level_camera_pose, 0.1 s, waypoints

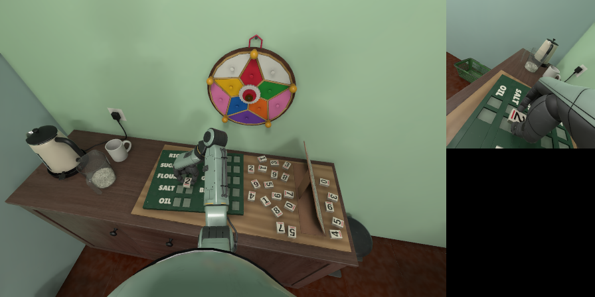R -156 744 469, -2 99 -15, -99 1 17, 13, tips 19 33 149, 21 77 150, 8 53 76, -13 51 67. Base. Head -16 49. Camera 832, 0 75 66, 100 0 0
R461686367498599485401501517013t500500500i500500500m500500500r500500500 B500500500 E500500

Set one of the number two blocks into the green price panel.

R452691366499599486400500507000t501512497i502489497 E503500
